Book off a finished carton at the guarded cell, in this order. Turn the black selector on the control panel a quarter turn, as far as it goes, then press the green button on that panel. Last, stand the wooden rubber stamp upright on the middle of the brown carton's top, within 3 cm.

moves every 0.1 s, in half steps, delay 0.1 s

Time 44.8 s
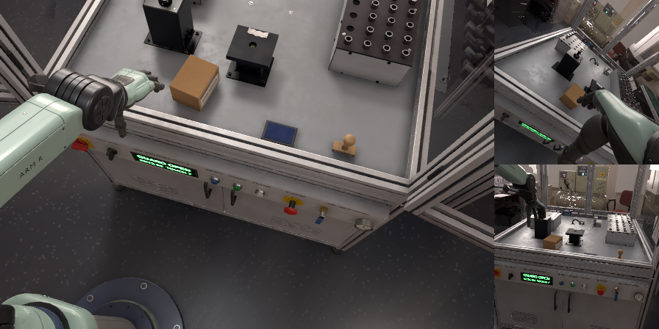C567 R446672357500600500529500596096t515488623i521606624m504606625r487607622l472604602e410581248

hold
R497504500501498499500
R493512499501494496500t500501500i500499500m500499500r500499500l500499500
R484526496503488492500t500512501i500488501m500488500r500488500l500491505
R476542493506482486500t500512501i500486501l500492504
R467560490508474480500t500514501i500487500m500488500r500489500
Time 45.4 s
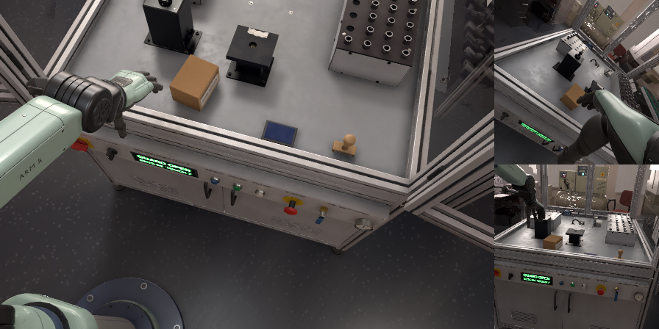C567 R445673357502600501526499597095t515492624i521601625m504603625r487603622l472602604e410581248

R459576487511466477500t500513500i500488500m500488500r500488500l501489503
R455586486513462473500t500513500i500488500m500488500r500488500l500487502
R452592486514460472500t500512500i500488500m500488500r500489500l500488501
R449592483514458472500t500511500i500488500m500488500r500488500l500493499
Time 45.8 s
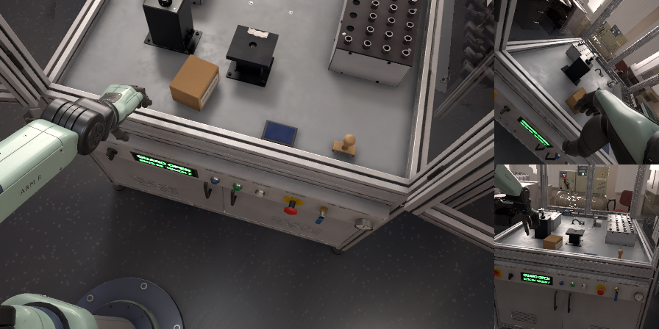C567 R440684356513599507510492599060t515510624i521583625m504586625r488586622l473585610e412582248

R448592482516458470500t500509500i500493500m500488500r500488500l500492499
R448592482516460470500t500508500i500495500m500495500r500495500l500497500
R446592480516460470500t500502500i500497500m500495500r500495500l500496500
R448592482517460469500i500499500m500499500l500497500
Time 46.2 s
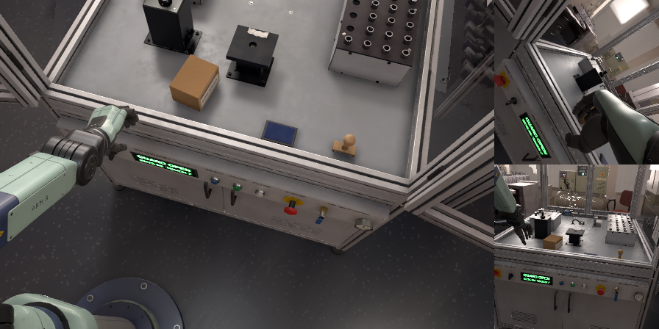C567 R433698353525595519486484598035t515522625i521572625m504572625r488573622l473575609e418584252

R449592480518462470500t501506498i500496499m500496499
R449592480518462467500t500501500i500499500m500499500
R449592480518464467500t500507499i500496500m500498500
R450592482518464467500t501512498i500494499m500497499
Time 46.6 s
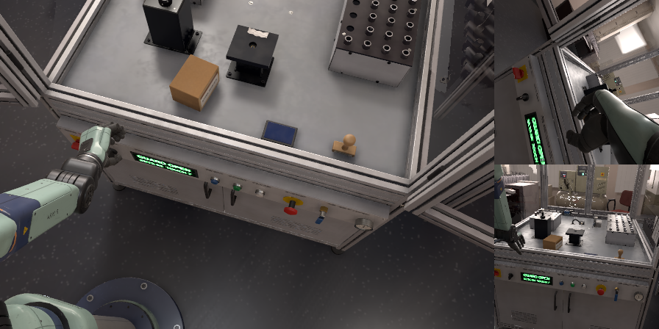C567 R425712351535587534463479591028t516526624i521568625m504569625r488570622l473572609e426588263

R452594486518466467500t500499500i500501500m500501500
R452596489518466465500m500501500e581610631
R453596493520468463500m500502501
R455596497520468463500
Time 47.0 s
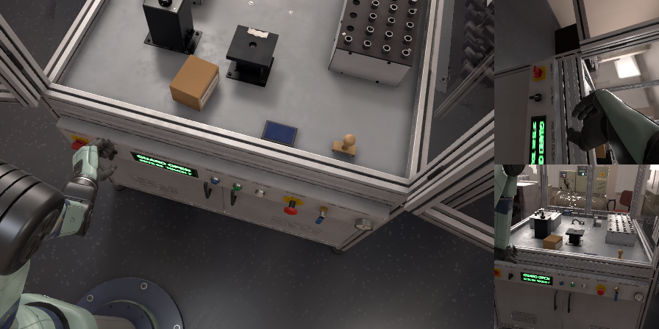C567 R418726350542576550443479579025t515528624i521568625m504569625r488570622l473572609e438600282

R456598501521470462500
R458600506520472460500
R458602511518474459500
R459602516518474456500e483654613
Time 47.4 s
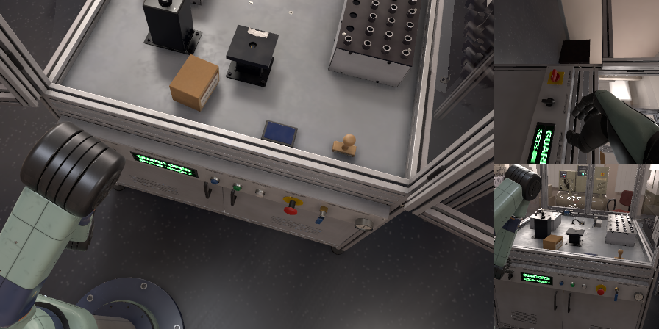C567 R411741350546561565427484566029t515525624i521569625m504570626r488570622l473572609e445623303

R459602521518476456500e470650600
R463598523517478458500
R468590524516482462500
R475572520511484469500
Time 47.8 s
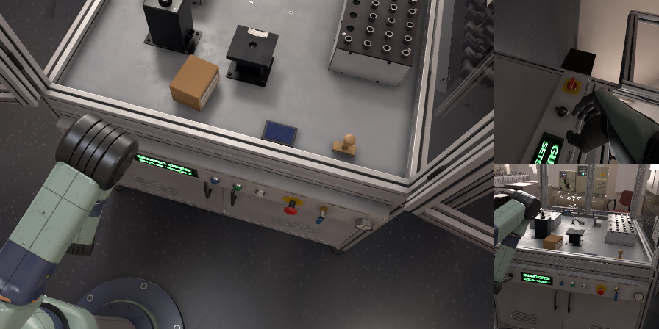C567 R405756354549543576417497555029t515525624i521569625m504570626r488570622l473572609e442646320

R482554516508488477500
R490534510
R494518506503496492500
R497508503
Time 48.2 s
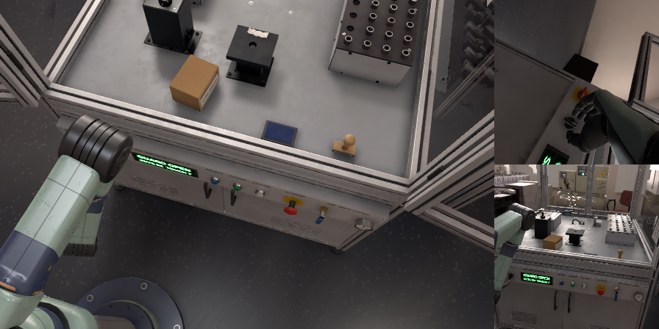C567 R402765357548531582413506549029t515525624i521569625m504570626r488570622l473572609e436658327

hold
hold
Rm500498499r500498500l500499500
R500500508t500503500i500499500r500497500l500497500
R501500518t501512498i500494499m500496499
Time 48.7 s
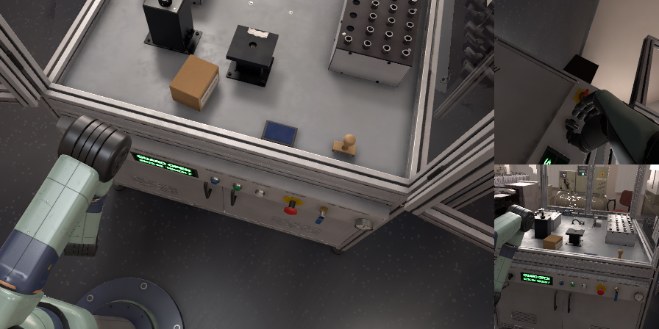C567 R401766357548530582413508548029t515525624i521569625m504569625r488569622l473572609e435660328

R503502537500502500500t500504499i500498499m500499500
R506502551t501513496i500493498m500496499
R507502558t500500501i500500501m500500501e500486497
R509502554t500507499i500496500m500498500
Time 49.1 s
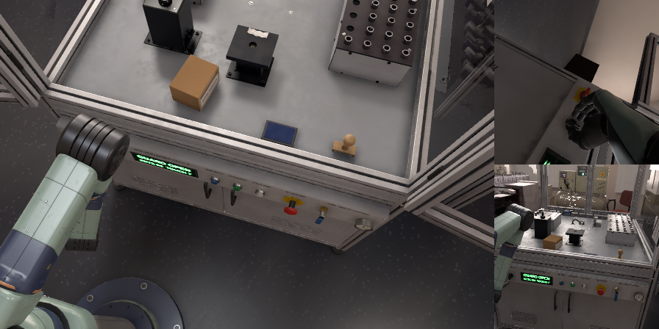C567 R402766363549530582413508549013t516536622i521563624m504565624r488567622l473569609e434658328

R509500542t499491503i500503502m500501501
R507500530i500503501
hold
Rm500501500
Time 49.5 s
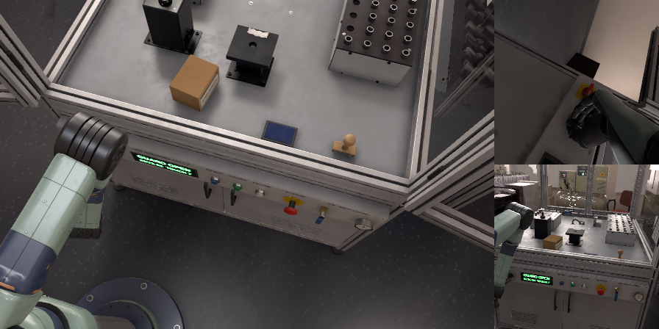C567 R403766369549530582413508549021t515529624i521566626m504566625r488567622l473569609e434657328

hold
Rt500506500i500494500m500495500r500495500l500495500
Rm500495500
Rt500506500i500493500m500495500r500494500l500495500
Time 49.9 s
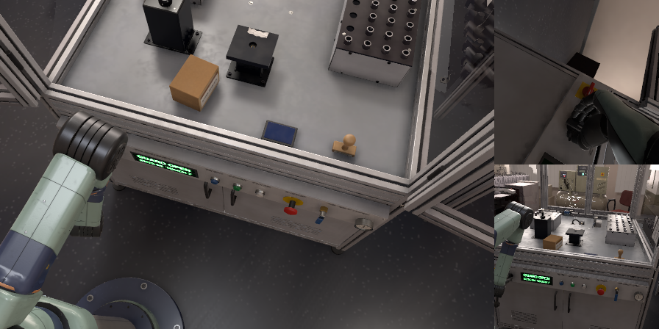C567 R403766370549530582413508549021t515529625i521565626m504565625r488566622l473568609e434656328

Rt500505500i500493500m500495500r500494500l500495500
Rt500505500i500493500m500495500r500494500l500495500
Rt500500499i500498499m500495500r500494500l500494500
R501500501t501510497i499492497m500498499r500494500l500493500
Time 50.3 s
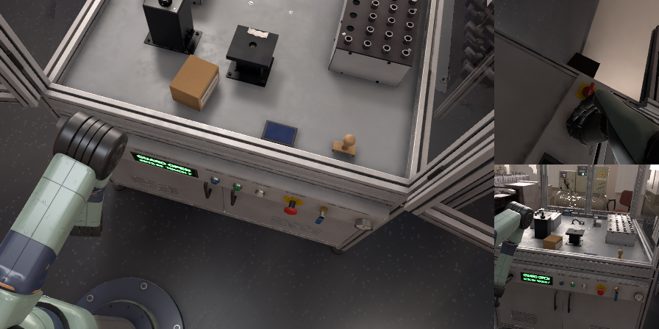C567 R403766370549530582413507549009t515534625i521558627m504559626r487557622l472560609e434656328

Rt503527488i499484493m500494496r500496498
Rt505540478i498477489m501490494r501493497
Rt506543475i498475488m501489494r501492497
R501500499500502503500r501494497
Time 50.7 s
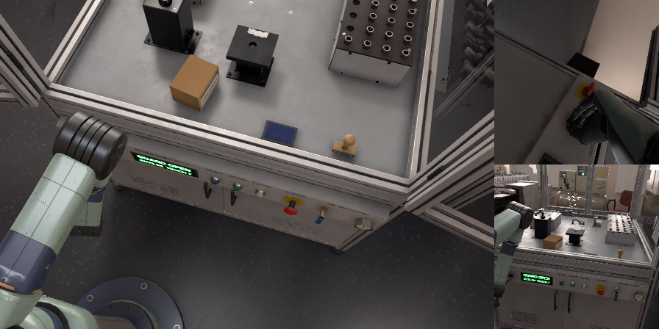C567 R403766370549530582413508549006t516536624i522557626m504557625r487555622l472554609e434656328

R501500499504502516500r501494497
R501500499509502531500t505541476
R503500500511500542500
R503500500514500548500
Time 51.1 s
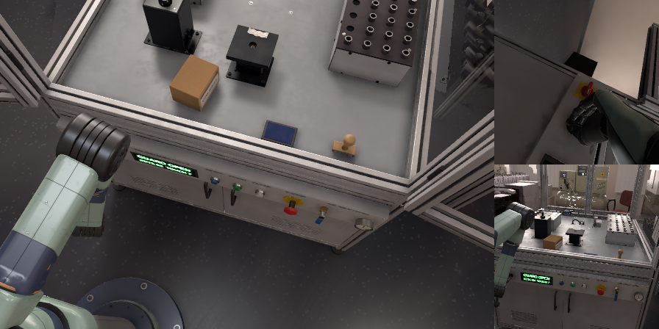C567 R403766370547531583413501549005t516537624i522557626m505558625r487555622l472554609e436657327

R503500500516500552500
R503500500516502552500
R503500500516502555500
R503500500516502555500
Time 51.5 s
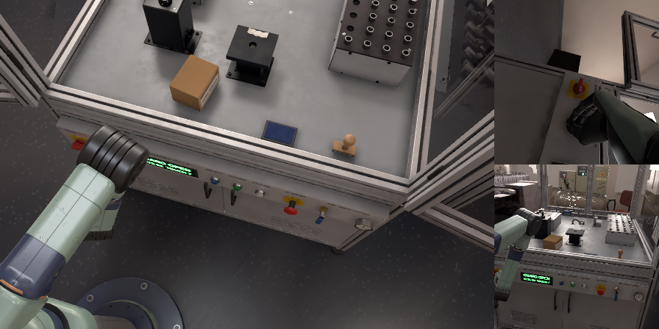C567 R403766370538536585416475548005t515537624i522556626m505558625r487555622l472554609e444663323

R503500500516500555500e548558469
R503500500516500552500e545558469
R503500500516500552500
R503500500516500552500
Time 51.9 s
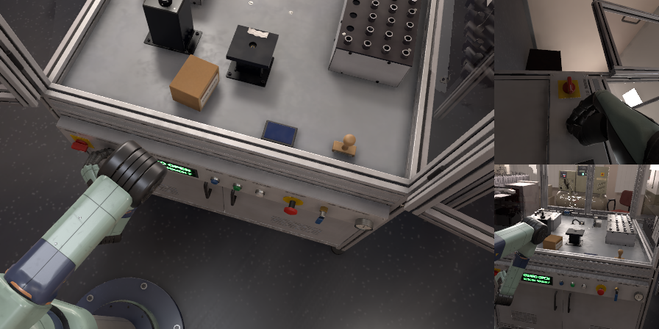C567 R403766370527538588427448545005t515537624i522557626m505558625r487555622l472554609e451672319

R503500500516500555500
R503502500516500555500
R503502500516502555500
R503502500514502554500
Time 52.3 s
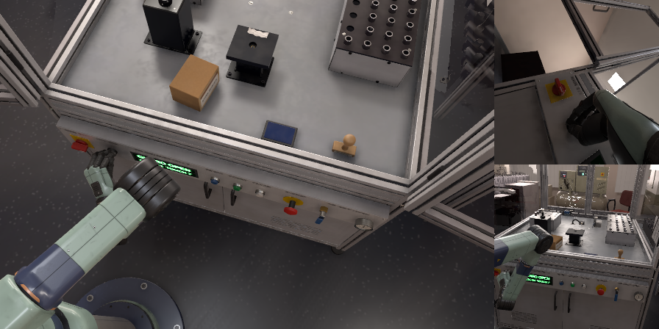C567 R403766370516537592445426539005t515537624i522557626m505558625r487555622l472554609e456681314

R503502500514500554500
R503502500516500552500
R503502500516500552500
R501502499514500554500
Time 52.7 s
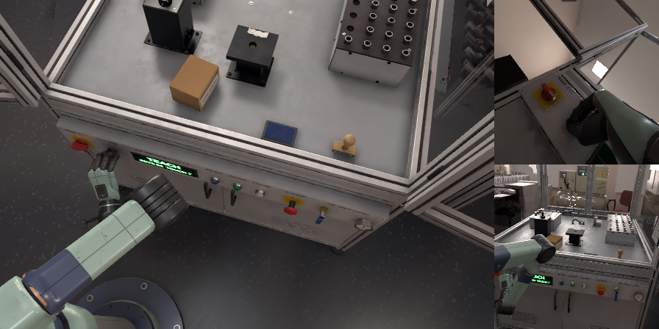C567 R403765370507532595468411532005t515537624i522557626m505558625r487555622l472554609e459690310

R501502499514500554500
R501502499514500554500m500490495r502492497
R500502500516500552500
R500502500514500548500
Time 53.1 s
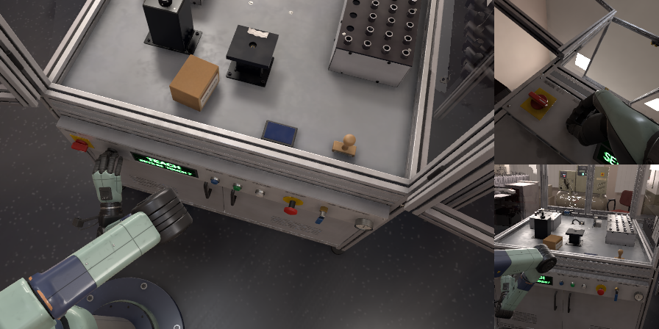C567 R403765370498525597495403525005t515537624i522557626m505557625r487555622l472554609e460700306

R500502500510500535500
hold
hold
hold
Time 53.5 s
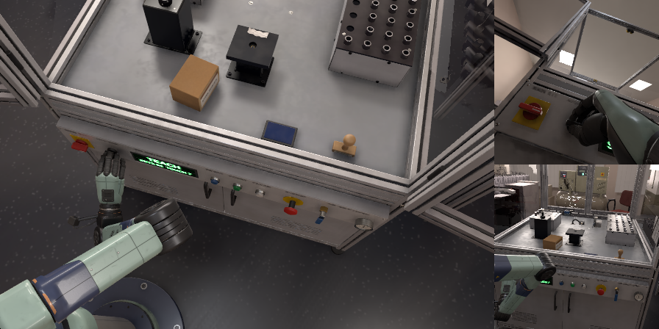C567 R403765370494517598515403518005t514536624i522555626m504558625r487558623l472554609e460707303

hold
Rt508541476i497478489r502489495
Rt506532485i498483492m500491496r501491496
Rt502512496i499494498m500497499r500497499
Rt500499500i499501500m500501500r500501500l500501500
Rt500497500i499503500m500503500r500504500l500504500
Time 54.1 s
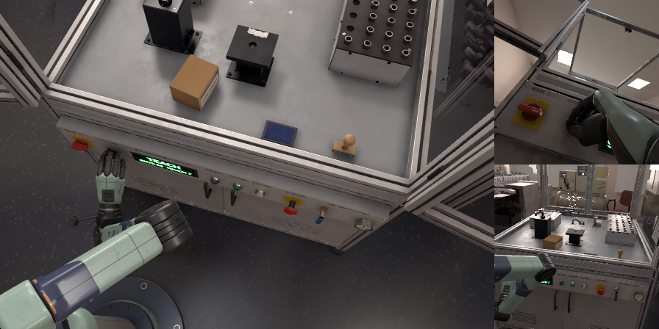C567 R403765370494517598516403518007t514535624i523556626m504559625r487558622l472554609e460708302

Rt500496500i500505500m500505500r500506500l500506500
Rt501495500i500507500m500506500r500506500l499510500
Rt501497500i498505500m500503500l500507500
Rt501499500m500499500r500500499l500505500
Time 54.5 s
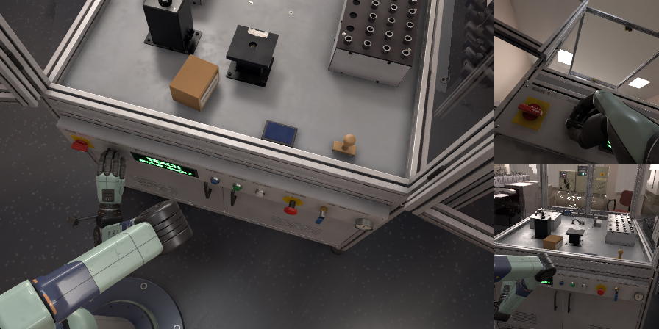C567 R403765370494517598517403518018t514530624i523562626m504565625r487565622l472562609e460708302

Rt500495500i499506500m500503500r500504499l501508500
R497500492t500492500i500508500m500507500r500507500l501510500
R497500480499500501500
R504500462496500501500l500503500
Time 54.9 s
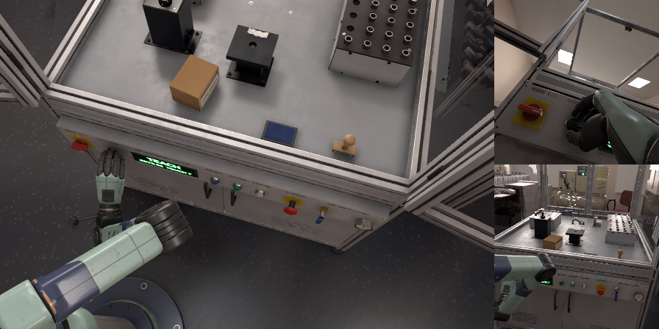C567 R403765369494517598517403518030t514524624i521570626m504570625r487570622l473572609e460708302

R515500445490500501500
R547500431479500501500
R578500425469500500500
R607500423460500500500
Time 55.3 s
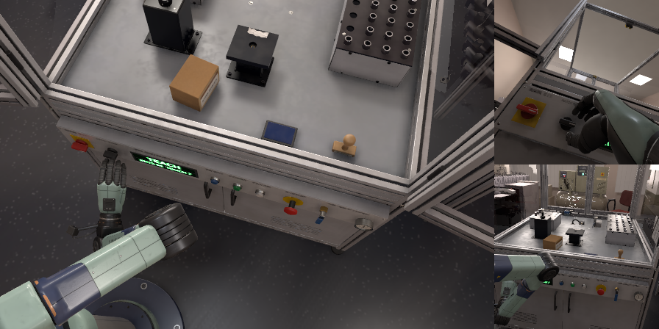C567 R406766361493524597517405525034t515522624i521571626m504572625r487572622l473574609e463705300

R623502425459500499500
R631502428462502496500
R637502431466504494500
R639500435475506492500
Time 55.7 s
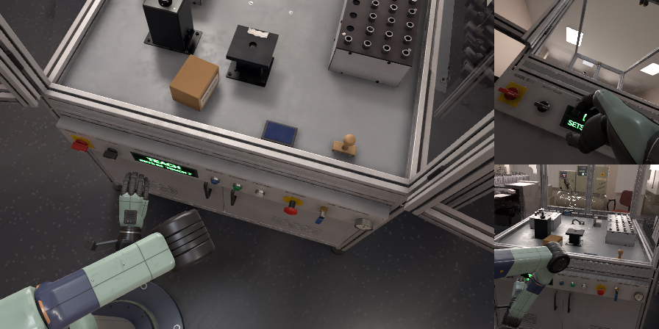C567 R425767349494544590516412544034t514522624i521571626m504572625r487572622l473574609e473689291

R641500440482508487500
R644500446491510483500
R646500453501512479500
R647498460511514477500
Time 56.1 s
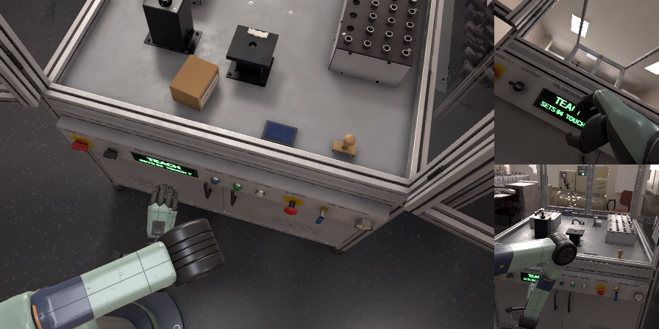C567 R447767340501552585513415551034t514522624i521571626m504572625r487572622l473574609e479676283

R648498467517516477500e523508435
R648496473520516477500e528518412
R648496476518516479500e525520409
R646494476514514480500
